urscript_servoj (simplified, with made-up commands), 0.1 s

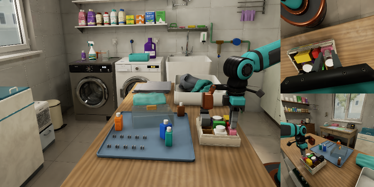R joints -36 -13 118 0 75 29, 429 264 910, 0 0 -100, -12 99 0, 27. Base. Camera 541 1150 1293, 28 -91 -29, -96 -29 -3
servoj([-0.6214, -0.2313, 2.0576, -0.0003, 1.3082, 0.5026])
rq_move(193)
set_base([0.000, 0.000, 0.0000])

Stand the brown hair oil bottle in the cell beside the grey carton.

servoj([-0.5628, -0.2305, 1.9891, -0.0003, 1.3770, 0.5224])
set_base([0.000, 0.000, -0.0001])
